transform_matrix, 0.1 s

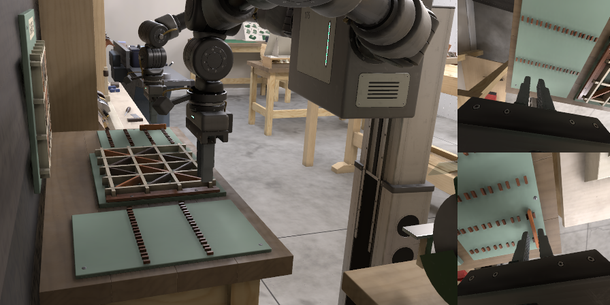R 482 -538 40, 0 0 -100, 12 -99 0, 18. L 435 273 135, 0 0 -100, 12 -99 0, 15. Camera 574 1086 437, -21 -93 -30, -98 21 4
right matrix: 0.993 0.120 -0.001 0.482 0.120 -0.993 0.001 -0.538 -0.001 -0.002 -1.000 0.040; gripper: 0.018
left matrix: 0.992 0.124 0.000 0.435 0.124 -0.992 -0.003 0.273 0.000 0.003 -1.000 0.135; gripper: 0.015

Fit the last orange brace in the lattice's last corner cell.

right matrix: 0.993 0.121 0.000 0.483 0.121 -0.993 0.001 -0.539 0.000 -0.001 -1.000 0.031
left matrix: 0.992 0.124 0.000 0.435 0.124 -0.992 -0.002 0.272 0.000 0.002 -1.000 0.135
